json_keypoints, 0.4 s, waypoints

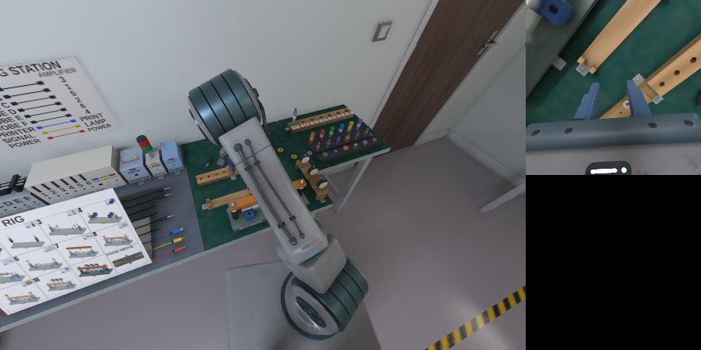R 551 159 108, -1 0 -100, 47 88 -1, 36. Base. Head -9 52. Camera -1 139 772, 61 -9 -78, -15 -99 0
{"arm": {"points": [552.2, 159.1, 228.1, 538.3, 133.9, 108.2, 564.4, 183.4, 107.9]}, "base": [0.0, 0.0, 0.000], "head": [-0.149, 0.900]}

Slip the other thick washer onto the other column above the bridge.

{"arm": {"points": [637.2, 140.8, 171.8, 629.0, 114.4, 51.8, 645.7, 167.8, 51.9]}, "base": [0.0, 0.1, 0.000], "head": [-0.146, 0.900]}
